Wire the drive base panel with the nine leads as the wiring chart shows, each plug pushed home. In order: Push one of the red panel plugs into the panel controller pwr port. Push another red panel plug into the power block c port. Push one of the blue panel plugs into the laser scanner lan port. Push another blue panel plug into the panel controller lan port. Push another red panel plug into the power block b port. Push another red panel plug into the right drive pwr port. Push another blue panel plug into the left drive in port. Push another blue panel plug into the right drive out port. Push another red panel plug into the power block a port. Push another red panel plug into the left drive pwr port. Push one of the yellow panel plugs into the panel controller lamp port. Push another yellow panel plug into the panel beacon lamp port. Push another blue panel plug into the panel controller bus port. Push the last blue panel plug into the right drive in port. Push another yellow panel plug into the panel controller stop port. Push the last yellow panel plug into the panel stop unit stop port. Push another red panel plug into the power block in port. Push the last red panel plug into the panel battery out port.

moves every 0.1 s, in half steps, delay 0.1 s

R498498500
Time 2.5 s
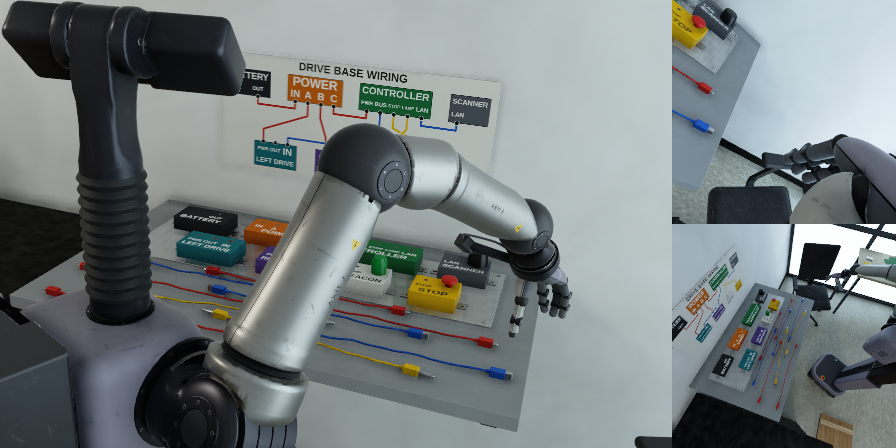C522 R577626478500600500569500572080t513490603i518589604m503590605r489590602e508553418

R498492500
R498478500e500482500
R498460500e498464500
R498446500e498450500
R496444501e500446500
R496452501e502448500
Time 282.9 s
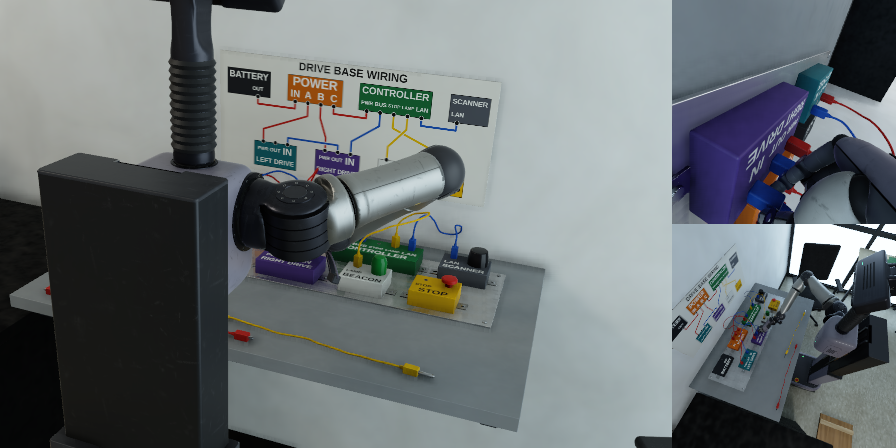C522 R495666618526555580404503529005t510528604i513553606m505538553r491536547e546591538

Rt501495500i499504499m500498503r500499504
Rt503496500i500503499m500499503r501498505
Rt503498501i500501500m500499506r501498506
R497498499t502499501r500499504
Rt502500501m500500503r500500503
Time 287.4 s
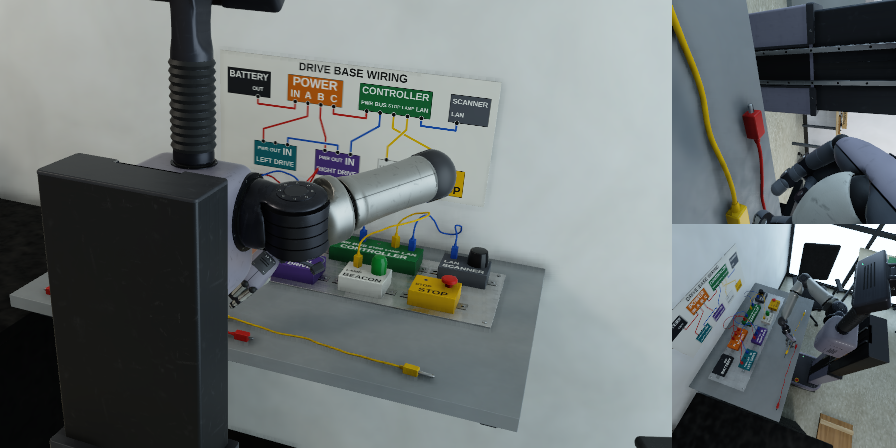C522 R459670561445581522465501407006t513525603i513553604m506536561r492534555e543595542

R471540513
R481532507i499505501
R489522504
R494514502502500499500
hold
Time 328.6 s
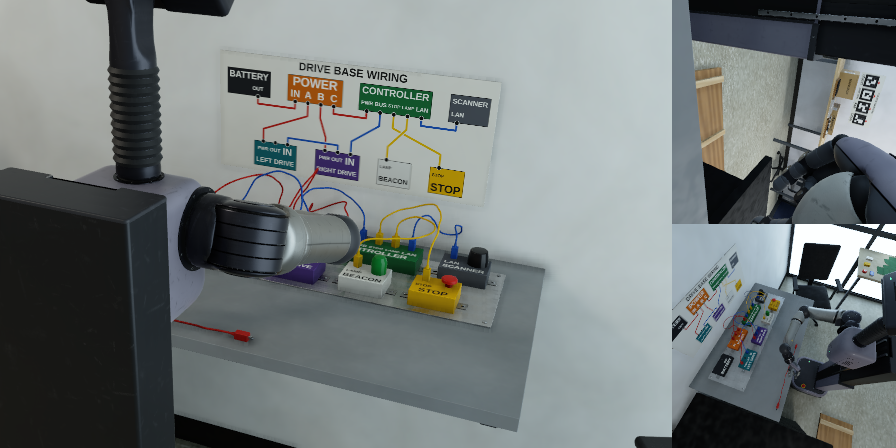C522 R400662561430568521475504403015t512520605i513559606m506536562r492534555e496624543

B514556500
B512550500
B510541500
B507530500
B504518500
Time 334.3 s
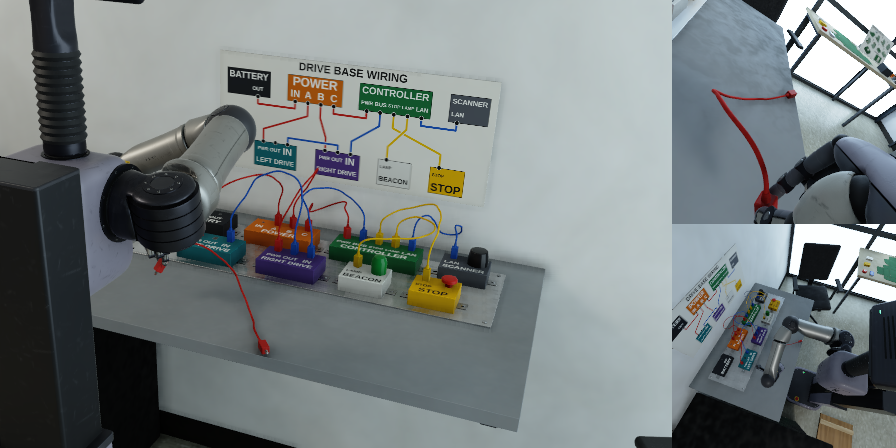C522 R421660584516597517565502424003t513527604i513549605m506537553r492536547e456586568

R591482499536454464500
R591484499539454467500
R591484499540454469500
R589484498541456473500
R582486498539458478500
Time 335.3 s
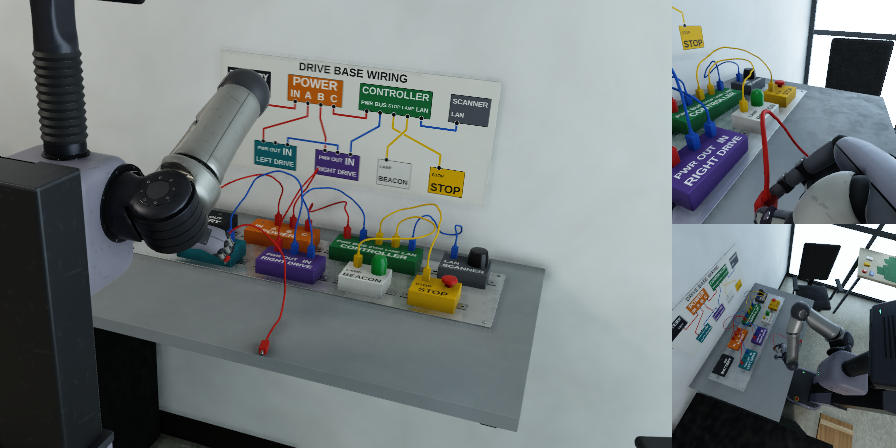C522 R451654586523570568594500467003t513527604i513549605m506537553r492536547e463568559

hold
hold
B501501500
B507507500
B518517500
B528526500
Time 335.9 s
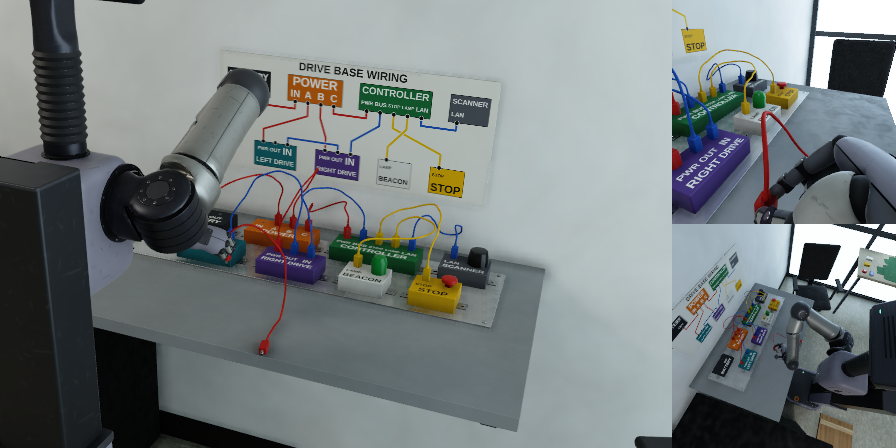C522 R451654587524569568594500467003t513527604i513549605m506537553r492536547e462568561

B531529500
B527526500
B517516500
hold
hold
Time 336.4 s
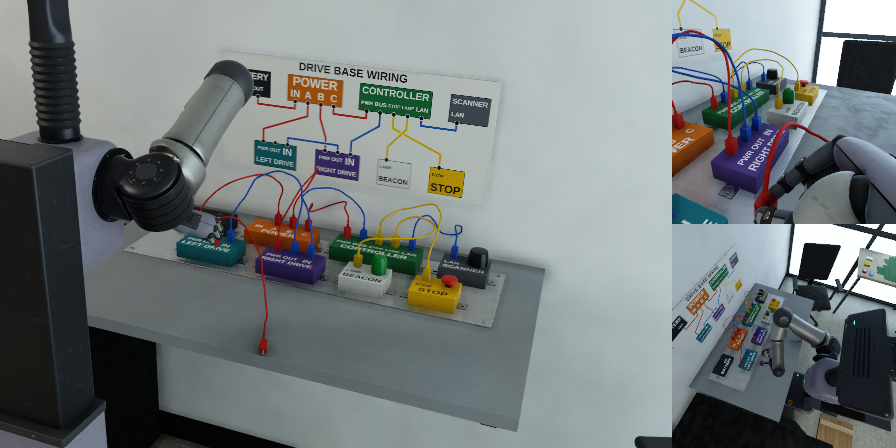C522 R442655606524570567594500467003t513527604i513549605m506537553r492536547e454568578

hold
hold
hold
hold
hold
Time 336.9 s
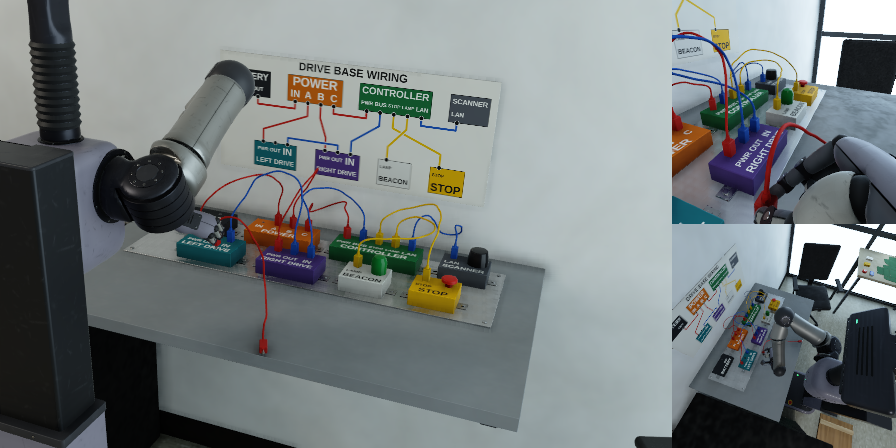C522 R443654605524570568594500467003t513527604i513549605m506537553r492536547e454568578

hold
R480476520
R460454542
R444436558
R441428568
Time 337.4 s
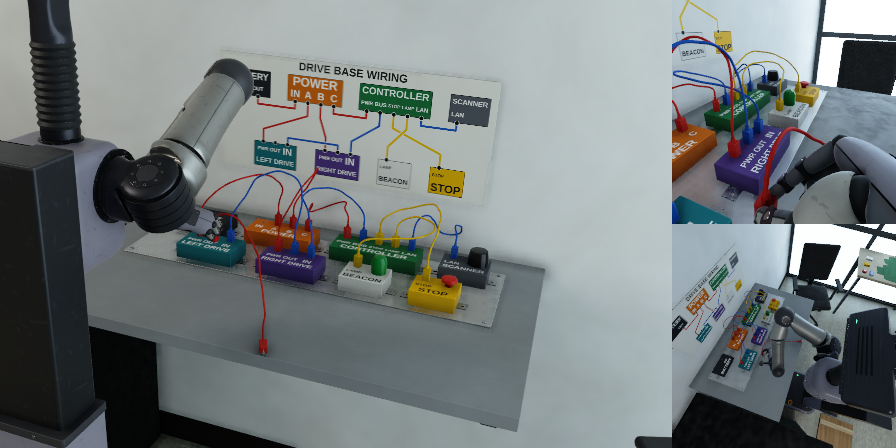C522 R441652607524570568594500467003t513527604i513549605m506537553r492536547e453567577

R452420591
R466412620
R483408644
R501410659
R523418666
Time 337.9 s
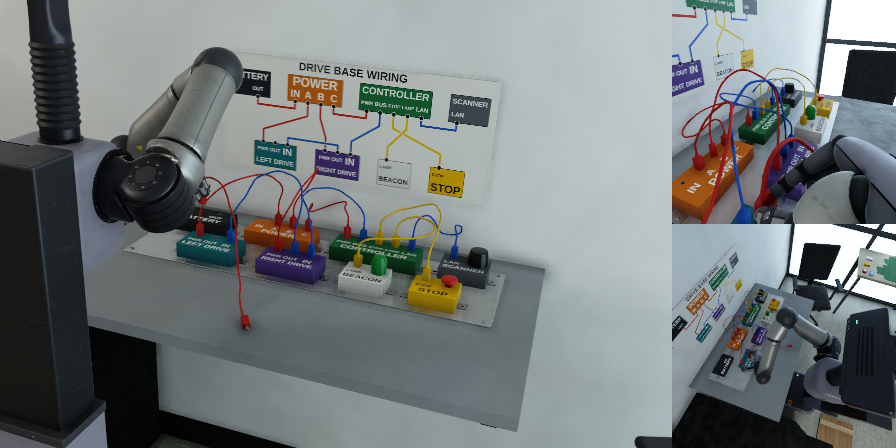C522 R433636627524570567594500467003t513527604i513549605m506537553r492536547e449562576

R545434667
R576476653
R601522629
R609576580
R604616529
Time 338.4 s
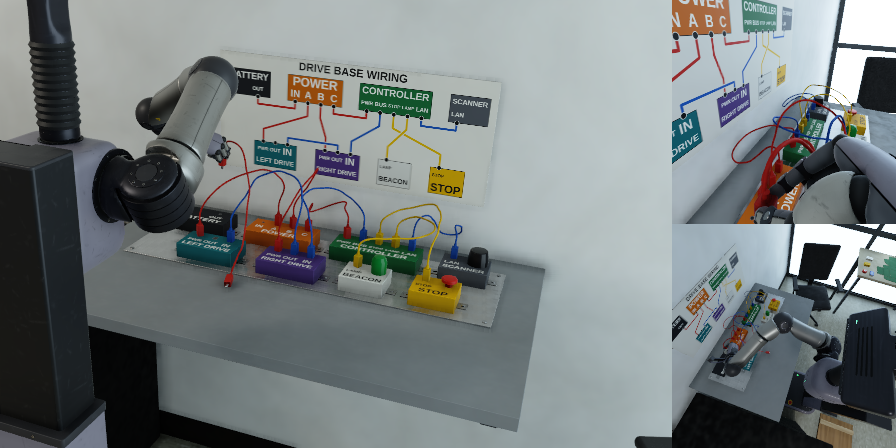C522 R442627658524570567594500466003t513527604i513549605m506537553r492536547e447568580

R591646487
R580656469
R562626489
R545586518
R528548530
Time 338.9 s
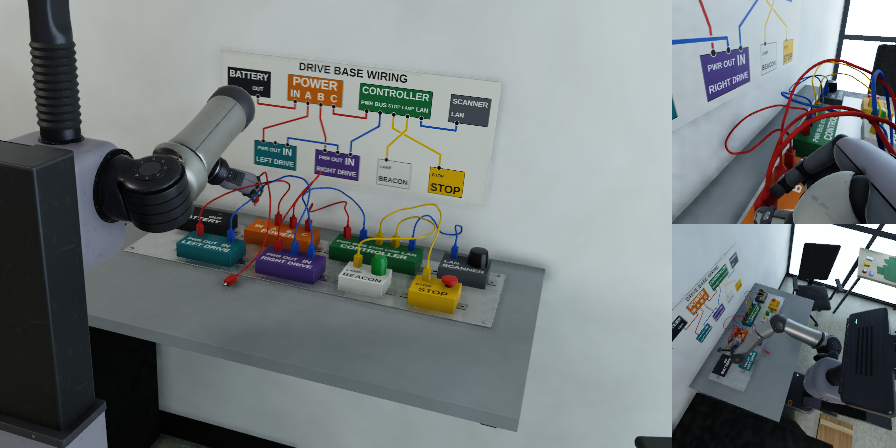C522 R461654661524570568594500467003t513527604i513549605m506537553r492536547e454585584

R514526527
R505514515
hold
hold
hold
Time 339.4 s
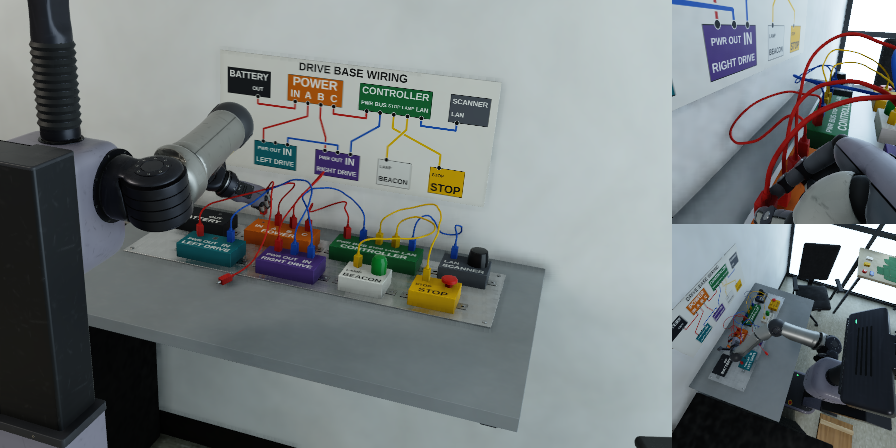C522 R464659665524570568594500467003t513527604i513549605m506537553r492536547e453589585

hold
hold
hold
hold
hold
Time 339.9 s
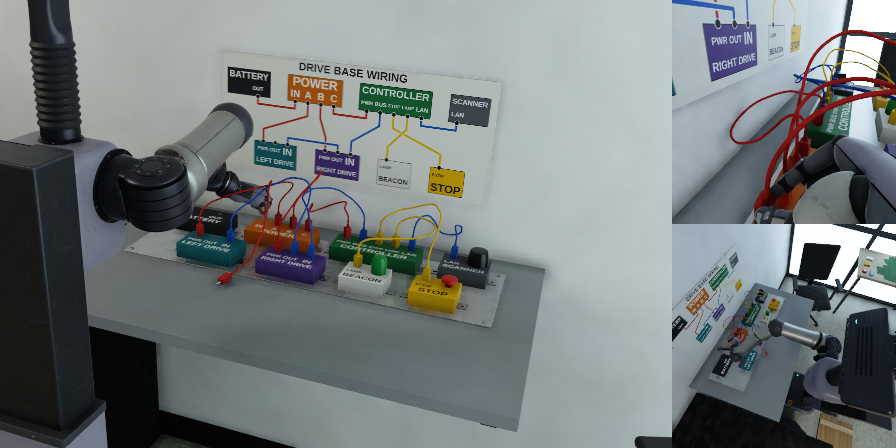C522 R464659665524570568594500467003t513527604i513549605m506537553r492536547e453589585

hold
hold
hold
R497504499499500498500
R497510497
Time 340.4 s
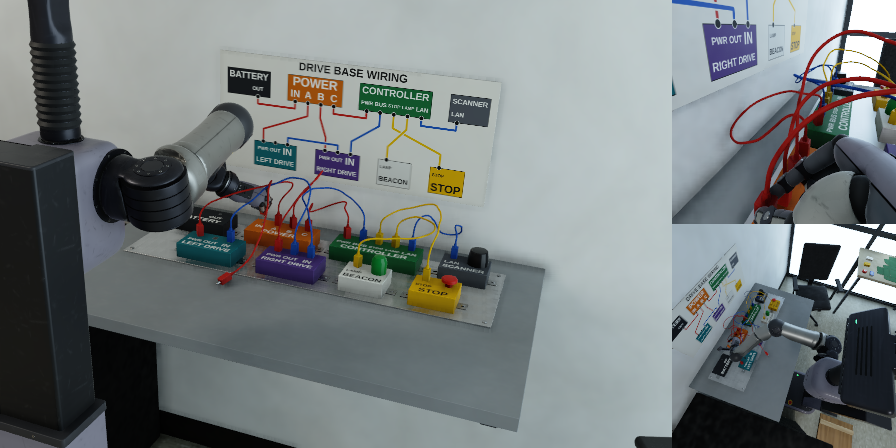C522 R464659665524570568594500467003t513527604i513549605m506537553r492536547e453589585

R497514497497500499500
R497514499
R497514499
R497514499
hold
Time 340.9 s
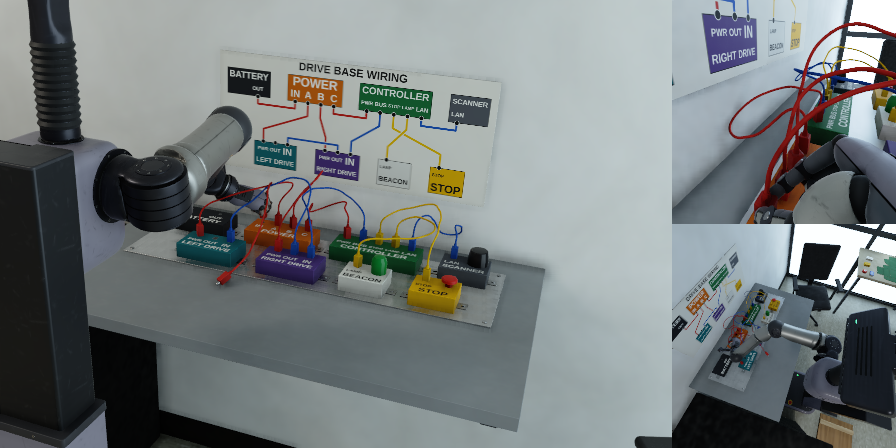C522 R464662665524570567594499467003t513527604i513549605m506537553r492536547e452591586

hold
hold
hold
hold
hold
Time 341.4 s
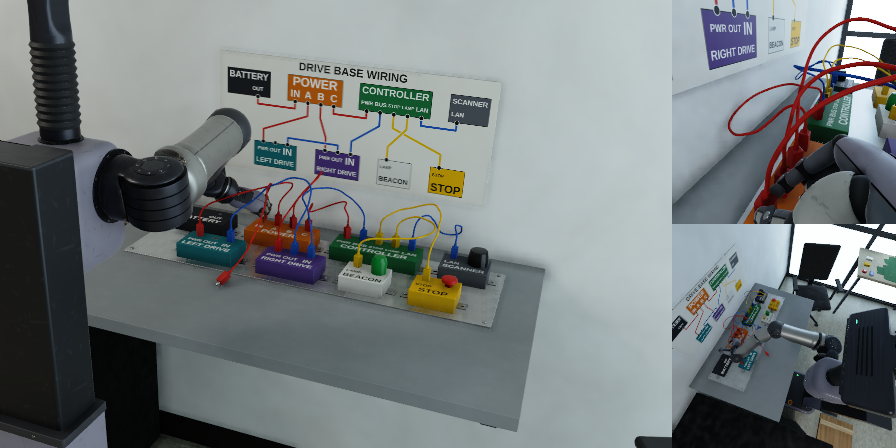C522 R464663665524570567594499467003t513527604i513549605m506537553r492536547e452592586

R496506499t505529487i506473486r500501500
R494512500t505530486i506472485
R494518500
R492520503
R492524503
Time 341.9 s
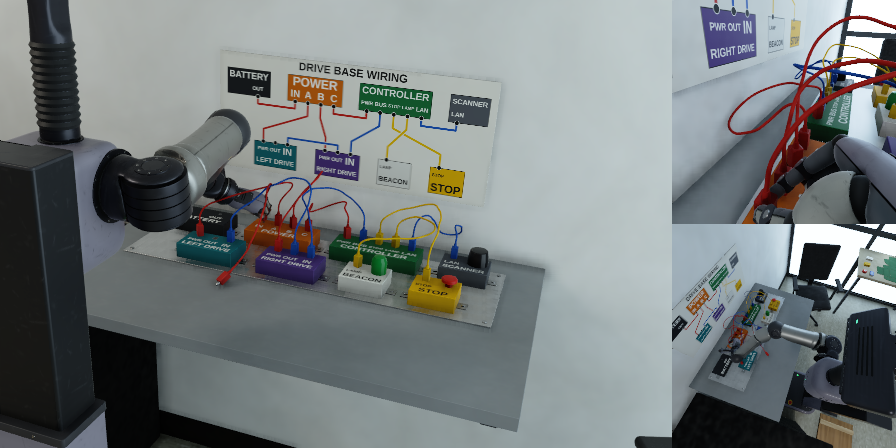C522 R463664665525570567594499467002t514528604i513549605m506537553r492537547e452593586

R492526503
R491530503
R491532503
R491526505
Rt501528486i506471483
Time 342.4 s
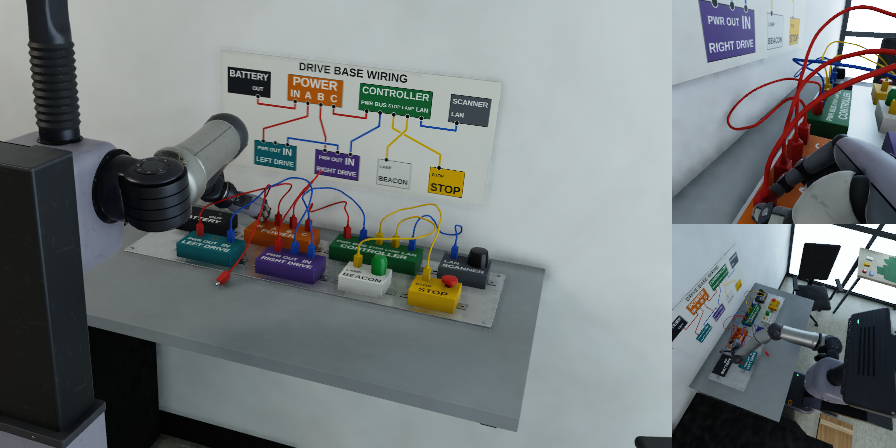C522 R463666665525569568594498466002t516528604i513549606m506537553r492537547e451595587

R495516504
R499508503
hold
hold
hold
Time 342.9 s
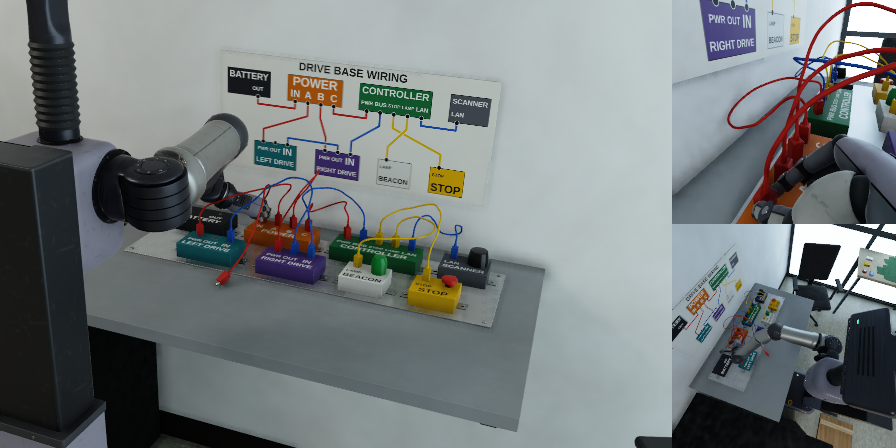C522 R463666665525570567594498467002t517529604i514550605m506537553r492537547e451595587

hold
R499498503
R501490502t500522491i504477489
R501488502t500508498i501492498
R500488500500500500500t501499500i500501500
R500490500t501498500i500502500
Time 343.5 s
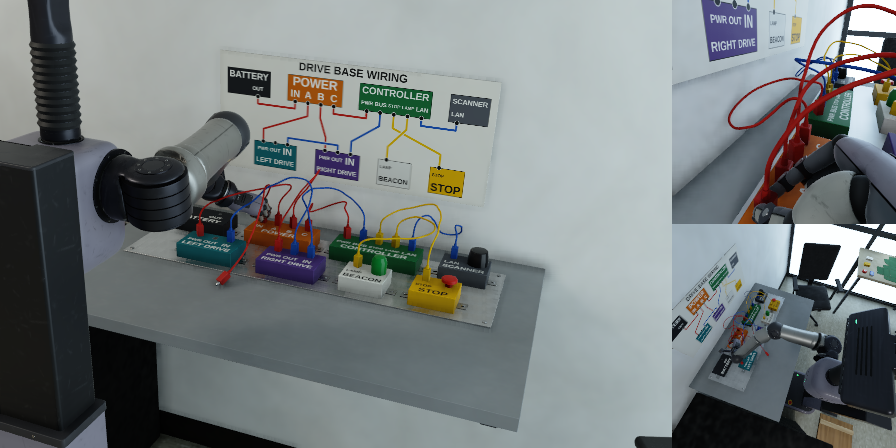C522 R463665665524571567594499467003t515528604i513550606m506537553r492537547e451594586

Rt501497499i500503499
Rt501497499i500503499
Rt499496500i500505500m500500502r500498503
Rt498497500i500504500m500499506r500498505
Rt497498501m500499507r500498506
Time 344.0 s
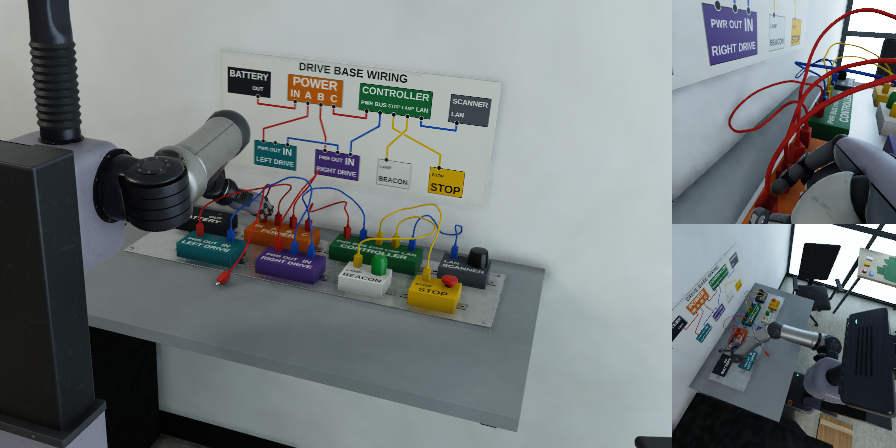C522 R463664665524570567594499467011t516523604i513556605m506537554r492535549e452593586

Rm499499506r500499505
R499496498m499500504
Rr500500502
R497492497i499499500
R491480482502500499500
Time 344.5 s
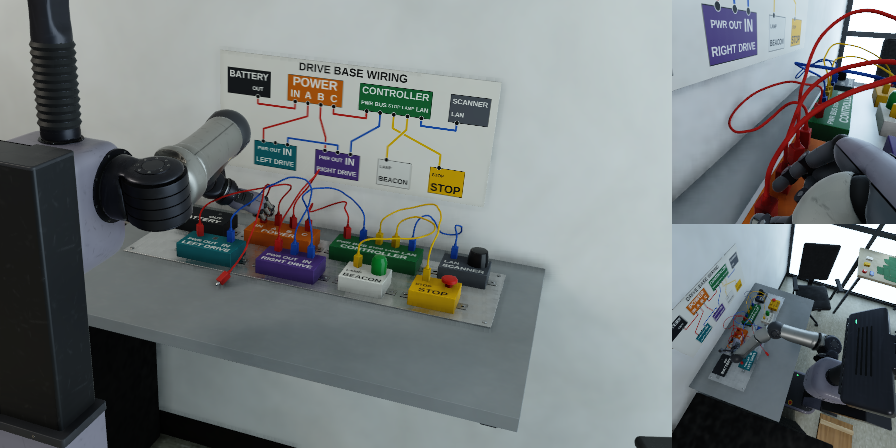C522 R463664665524570567594499467012t513522605i513557605m505536562r492534555e452593586

R482462468
R470430470
R460398484502500499500t499498500i500502500
R448370502503500501500
R438358510t500498500
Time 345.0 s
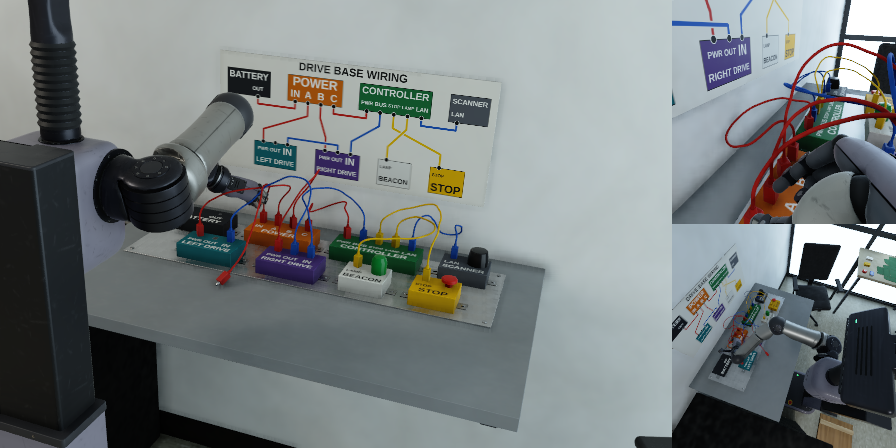C522 R459652661524569568594499467013t513521605i513558605m505536562r492534555e453584584

R424360502
R414372484
R403402449
R402436416
R416482383
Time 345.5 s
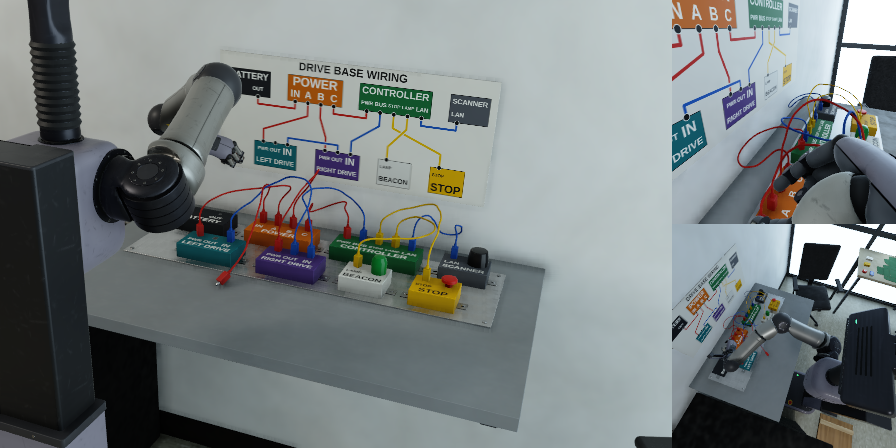C522 R443628658524569568594500467015t513520605i513559605m505536562r492534555e448570581

R434520362
R456548352
R475566347
R492578348
R504582356
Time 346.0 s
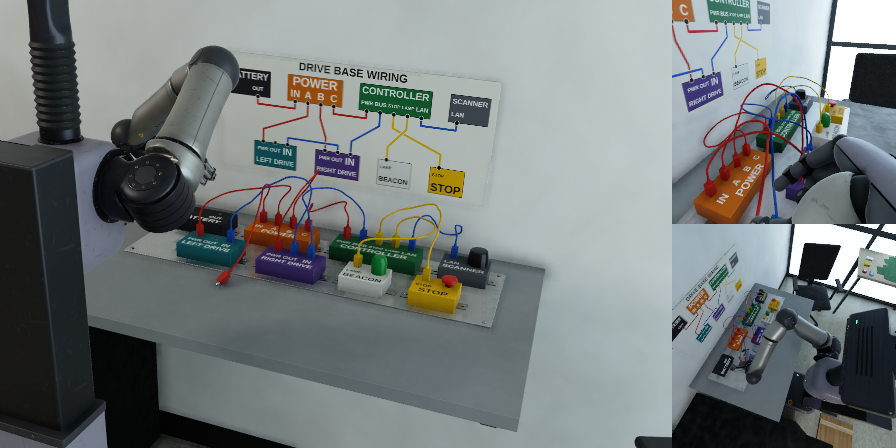C522 R432633631524569569595500467015t513519605i513559605m505536562r492534555e448562576

R509562395
R506536439
R503516473
hold
hold
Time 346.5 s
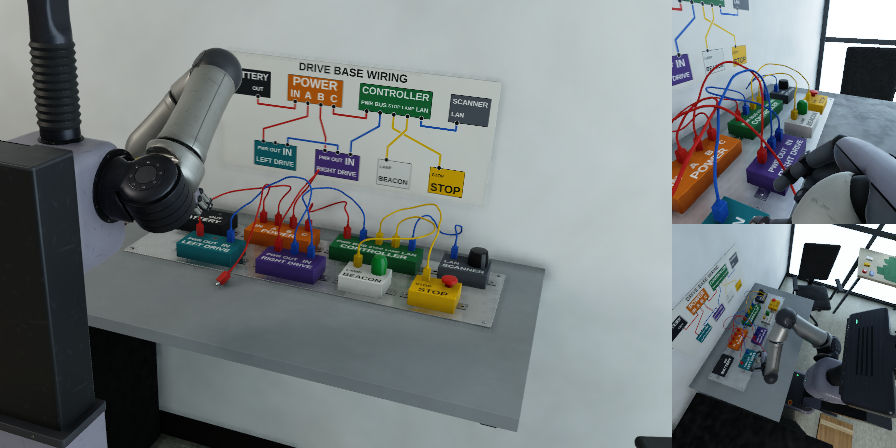C522 R433643615524569569594500467015t513519605i513559605m505536562r492534555e449563576

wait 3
R501500497496502501500
R514504491486508503500e523508498
R536512476468518505500e547516494
R559524456443532512500e574526488
R574532433420540524500e598536478
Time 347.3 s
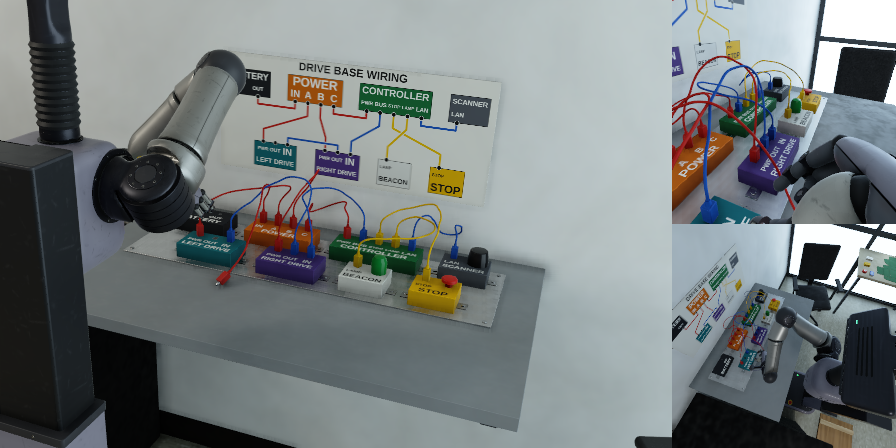C522 R435644614526574563593499464015t513519605i513559605m505536562r492534555e452564576

R572536411401544544500
R557534399394544561500
R538524397399540574500
R517514411416532579500
R506504432436524572500
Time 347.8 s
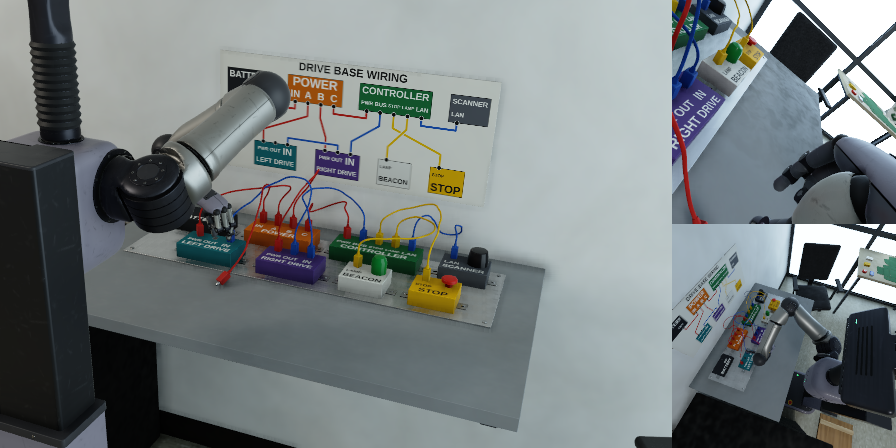C522 R448652593503600493580493440015t513519605i513559605m505536562r492534555e477574567

R498498458461516550500
R496496478
R497498491491504512500
hold
hold
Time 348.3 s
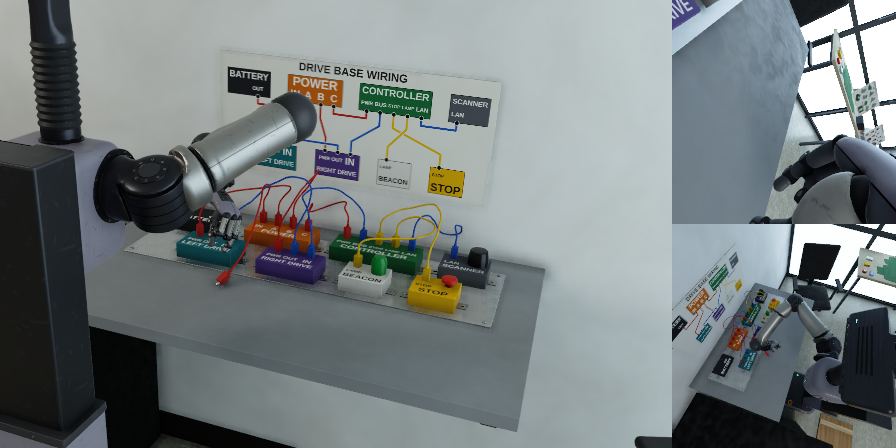C522 R448651585475593472575500434015t513519605i513559605m505536562r492534555e484578563

hold
R505506520
R513516542
R526532578
R534546602e449522559
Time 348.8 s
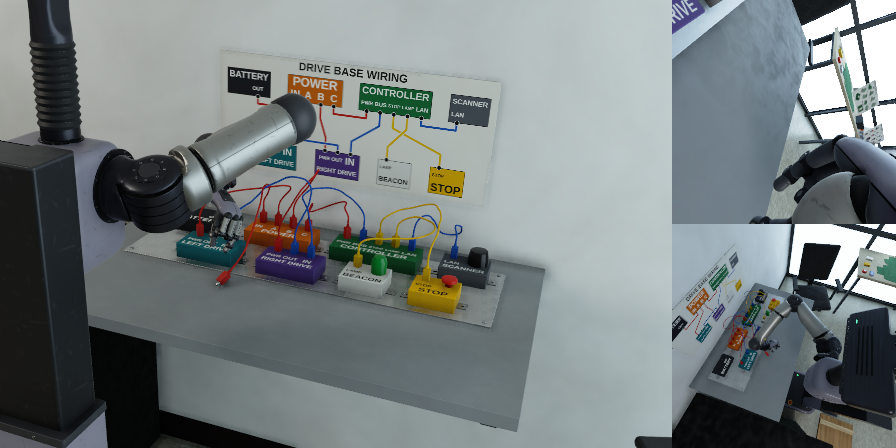C522 R449653589474592472575501433015t513519605i513559605m505536562r492534555e482580566

R536556606e442530563
R531562593
R522556567
R515544541
R508526523
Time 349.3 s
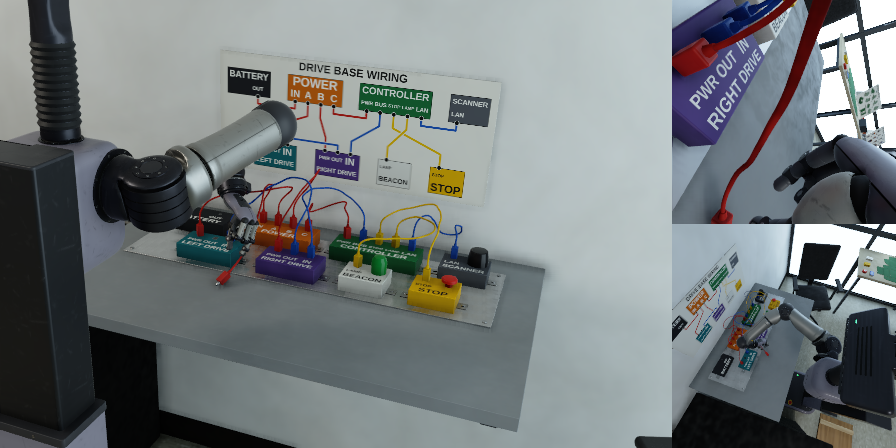C522 R455663606474592471574500433015t513519605i513559605m505536562r492534555e474586575

hold
R499504503
hold
hold
R491506493501500497500t500502500
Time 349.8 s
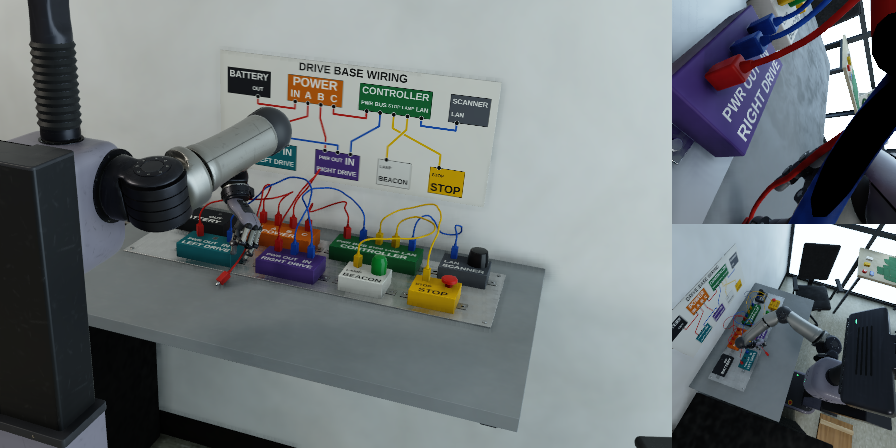C522 R456667609474592472575500433015t513519605i513559605m505536562r492534555e472588576

R485512486505500496500t500507499i500495499
R474524475510500492500t500502500i500498500
R467534467514500491500t500507498i501494499
R466538465512500492500t500498500i500501500
R470538470511500494500
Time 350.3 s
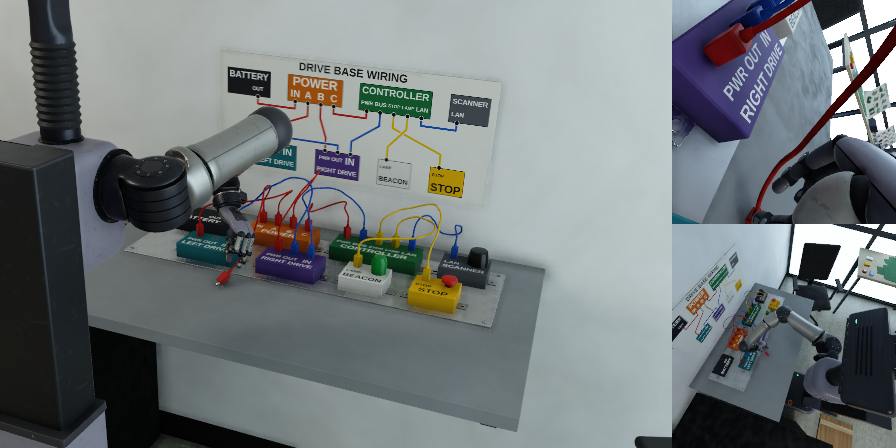C522 R452671606478595477575501434008t513525604i513555605m505536562r492534555e472588576

R477530478i499502501
R486520486
R493510492
hold
R497502499
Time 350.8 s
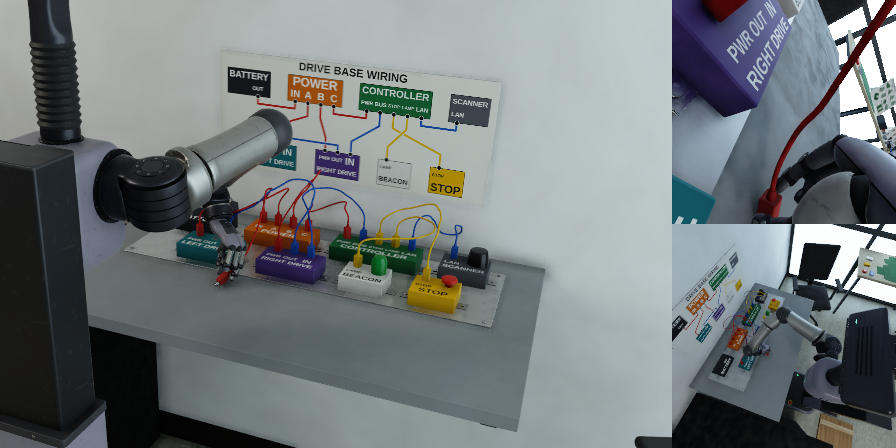C522 R449676602480596480575502434012t513522604i513557606m505536562r492534555e472589576

Rt500504500i500495500
Rt500505500i501494500
Ri501494500
Rt500504500i501494500
Rt500504500i500494500
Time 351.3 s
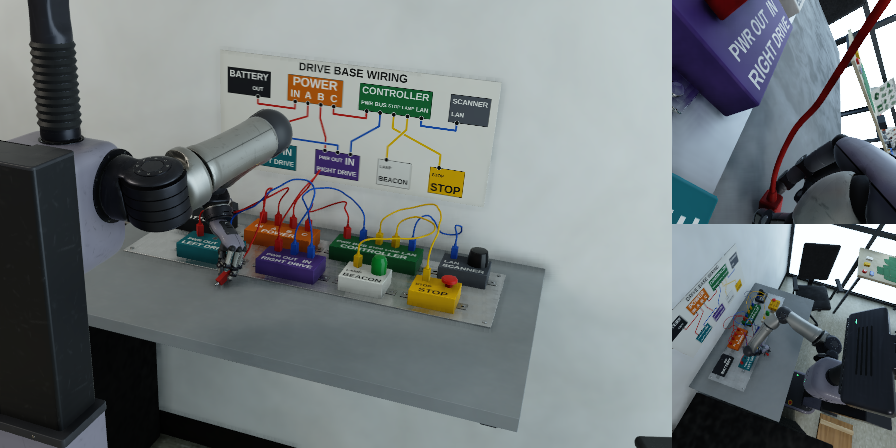C522 R449676602480596480575502434006t513526604i513552606m505536562r492534555e472589576

Rt501508498i501491497m500500499
Rt502517494i503482492m500500498r500500498
Rt503525489i505476487m500500497
Ri504477488r500500498
Rt503525489i504476488m500500497r500500498
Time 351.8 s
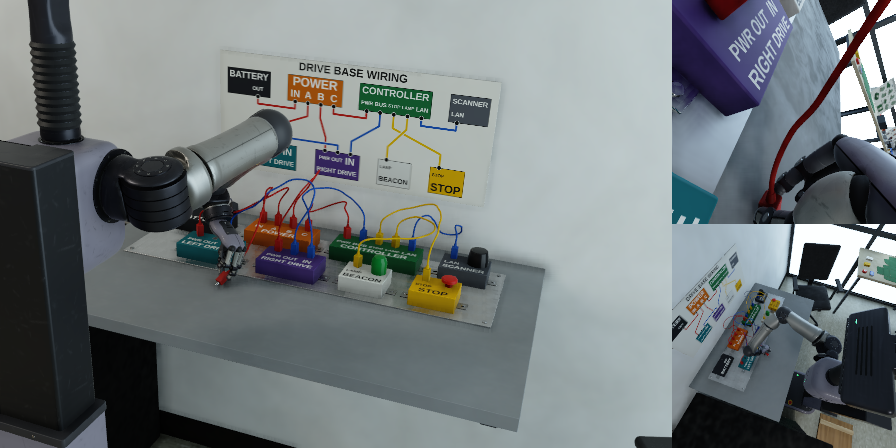C522 R449676602480596480575502434002t513527604i514549605m505537560r492534553e472589576

Rr500500498
Rm500500497r500500498
hold
Rm500500497r500500498
hold
R497496499
R498490501m500501498r500501498
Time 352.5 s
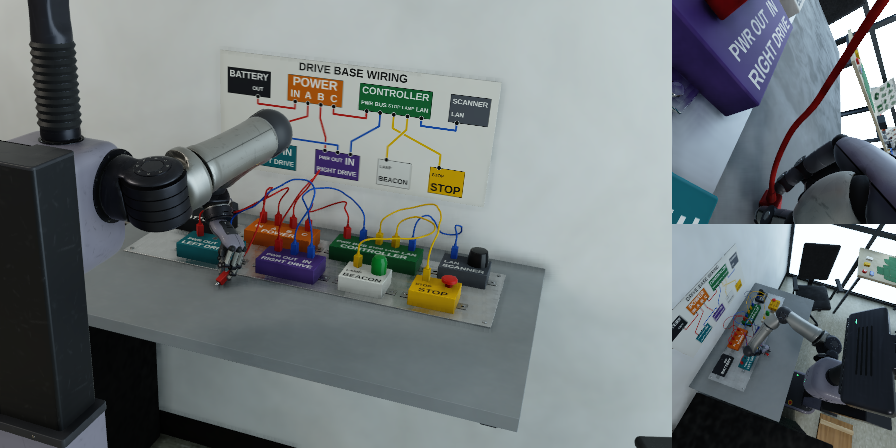C522 R449676602480596480575502434002t513528604i514549605m505537555r492534550e472589576

R497480503
R493462511501496497500
R488444519503490497500
R479428535506478494500r500501499
R471418551510466492500
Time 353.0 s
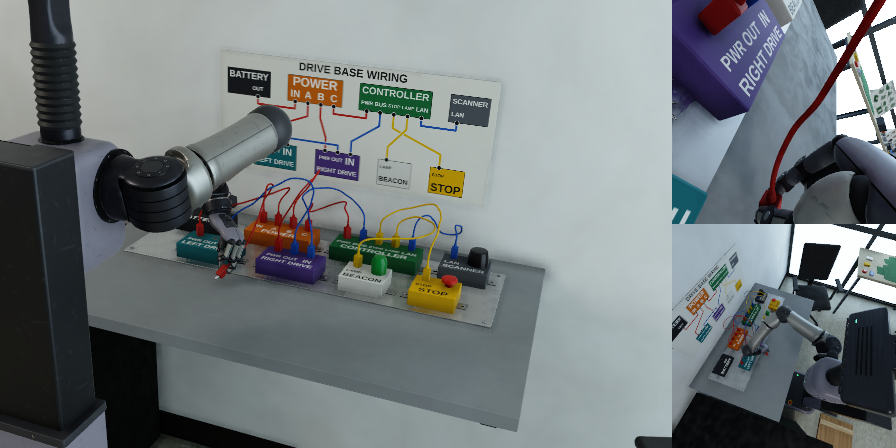C522 R449671604481596480576502435003t513528604i514549605m505538553r492535548e472587576

R464410566515452488500
R461406575519442489500
R458404579523436488500
R457402581524436489500
R457402581528440490500
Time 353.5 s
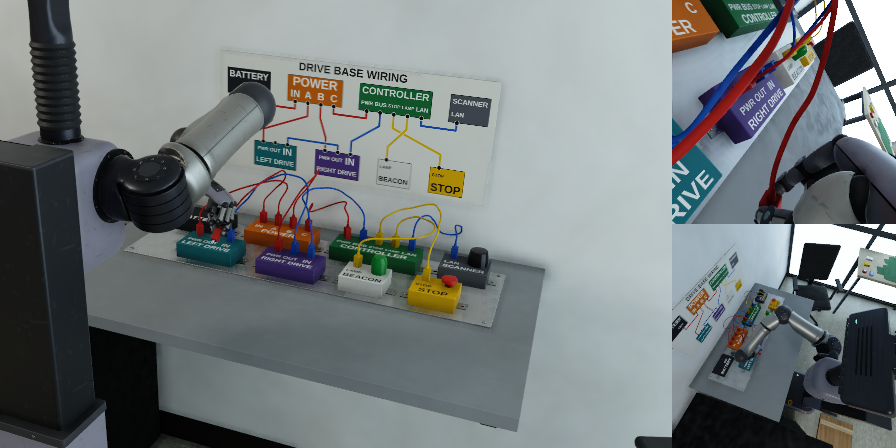C522 R442653618494599488594502467003t513528604i514549605m505538553r492536547e461574578

R457404581533446492500
R459408582544456493500
R464416583553468494500
R472438589563480497500
R481462596567488497500
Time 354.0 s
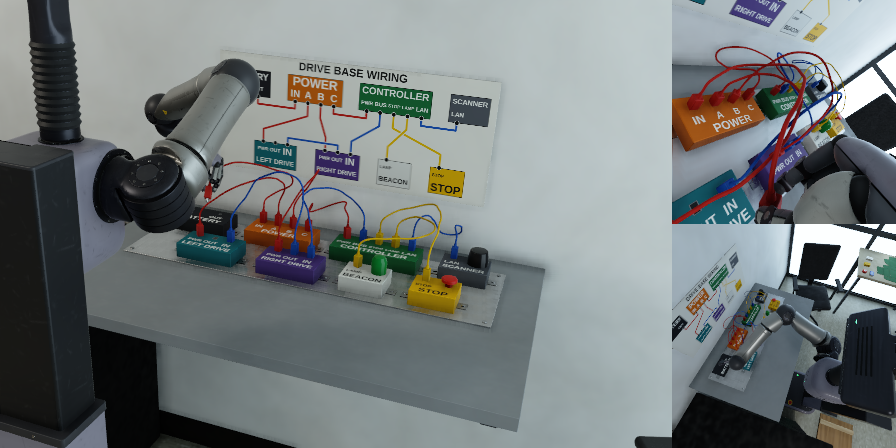C522 R435636634500600510600501497003t513528604i514549605m505538553r492536547e456566576

R493492606570492499500
R502516614570494500500
R508540612565494502500
R510564605556494501500
R508592593541496502500
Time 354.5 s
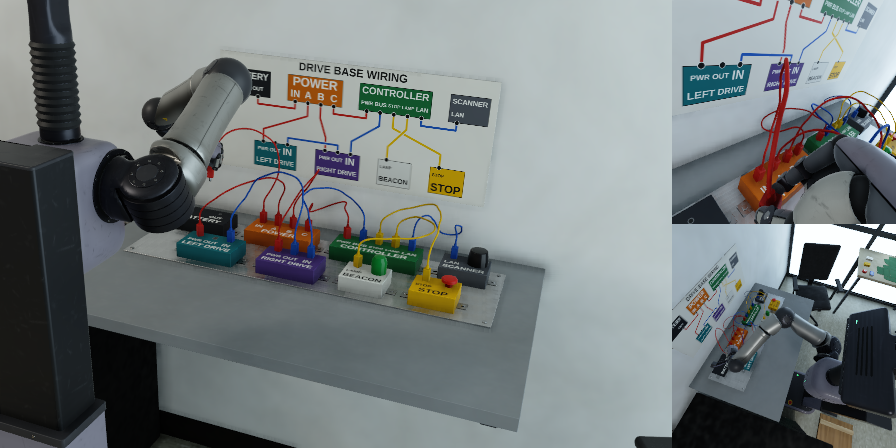C522 R434635659498583556600500504003t513528604i514549605m505538553r492536547e452570580

R507614580528498501500
R506618564
R505610549
R503582531
R502554518
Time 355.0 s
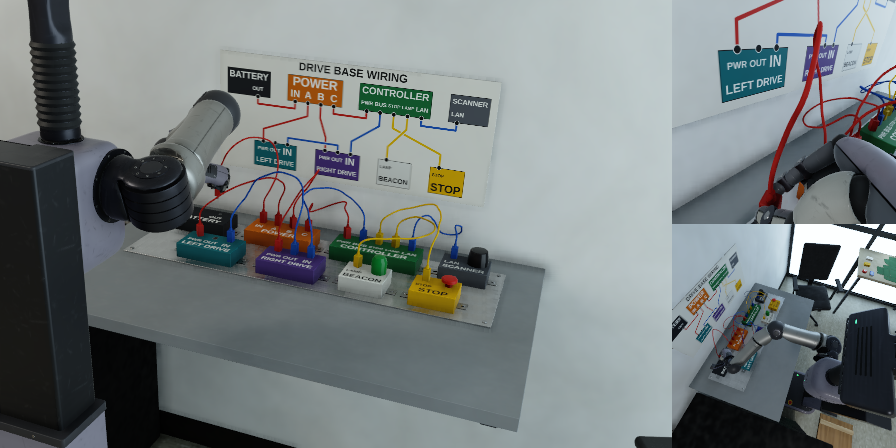C522 R435653673497574568600500505003t513528604i514549605m505538553r492536547e446586586

R501530508
R501514502
Rt504524489
hold
hold
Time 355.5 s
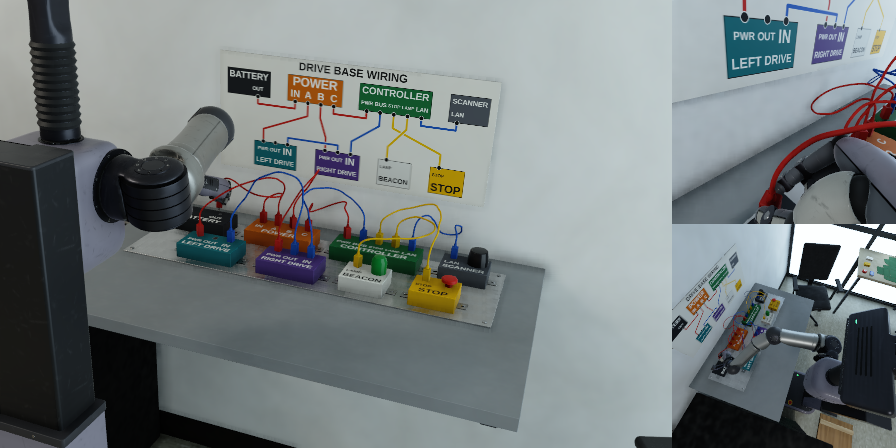C522 R435661676497573568600499505003t513528604i514549605m505538553r492536547e444592588

hold
hold
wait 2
R501496497
hold
hold
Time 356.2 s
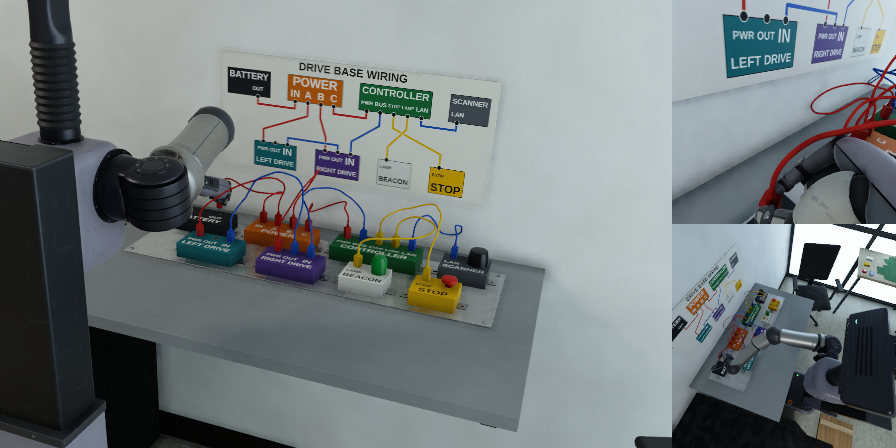C522 R436660676497573568600500505003t513528604i514549605m505538553r492536547e444592588

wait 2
R497504499
R498508501497500499500
R498512501
R498514501
R497514499
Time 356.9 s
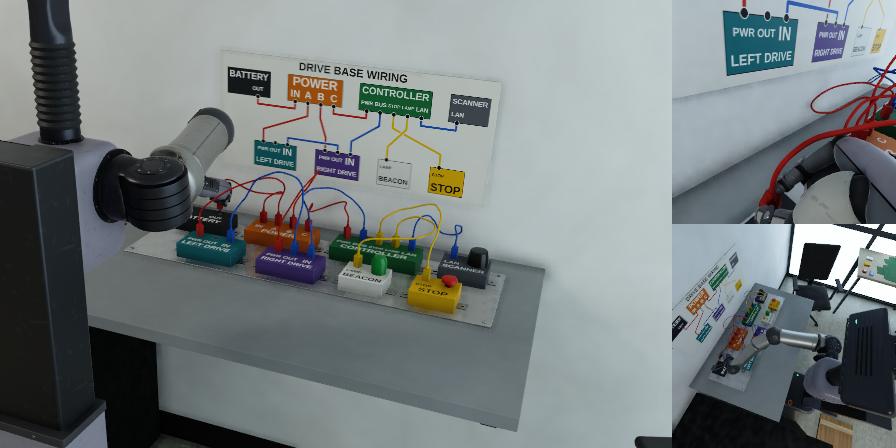C522 R436662676497574568600499505003t513528604i514549605m505538553r492536547e444593588

R497514499
hold
R497506499
hold
hold
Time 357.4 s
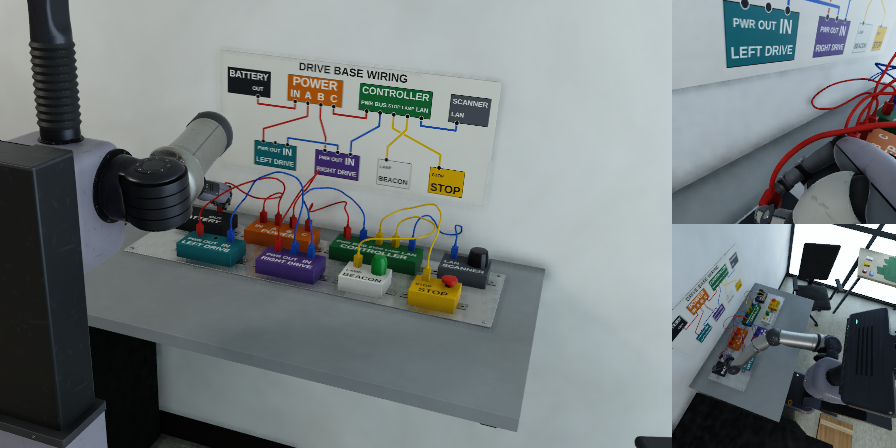C522 R436664676497574568600499505003t513528604i514549605m505538553r492536547e443595588

R495508498t505527488i505474487
R495514498t505528486i505472485
R493518498t505529486
R490522497t504529486
R489524498
